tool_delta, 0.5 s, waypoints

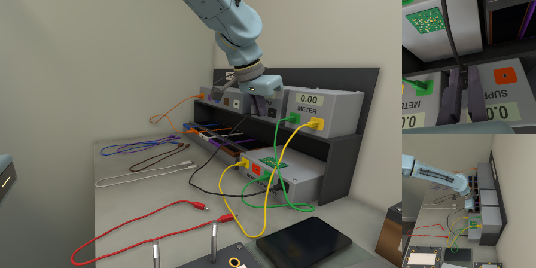R 149 89 529, 37 91 19, -45 0 90, 9. Base. Camera 275, 1 28 96, 100 -2 0

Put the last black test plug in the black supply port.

R492495502500500500491 B500500500
